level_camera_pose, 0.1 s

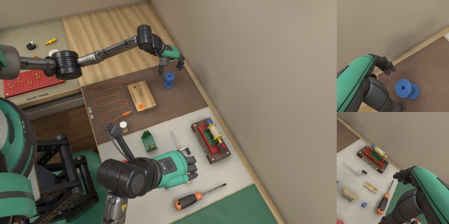R 31 557 140, 0 100 0, 89 0 45, 96, tips 15 -12 123, 21 106 124, 4 106 125, -13 107 122, -28 104 102. L 50 688 597, -1 100 0, -88 -1 -47, 69, tips 15 -5 124, 23 -89 125, 6 -89 125, -10 -40 66, -22 -39 60. Base. Camera 785, 5 87 50, 100 -6 0
R508639285500600500589500545096t500500500i500500500m500500500r500500500l500500500 L513672399499600500412499453069t500500500i500500500m500500500r500500500l500500500 B500500500

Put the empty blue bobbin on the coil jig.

L513675399499600500412499453066t500498500i500501500r500500501
